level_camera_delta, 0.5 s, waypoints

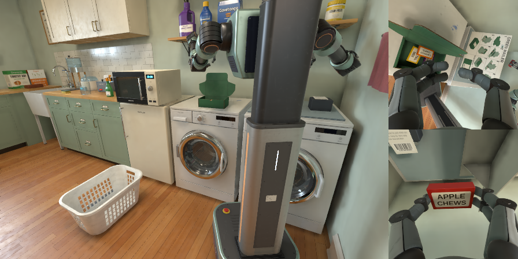R 774 39 1369, 8 88 47, -93 -11 36, 76, tips 0 -50 146, 12 43 147, -12 43 146. L 134 15 1480, 60 77 22, 80 -60 -9, 16, tips 0 17 130, 12 -16 130, -12 -16 131. Base. Camera 1195, -1 35 94, 100 3 0

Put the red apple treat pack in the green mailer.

R471466499506492499485t500512500i500490499m500490499 L499500500500500500501t500500500i500500500m500500500 B500500500
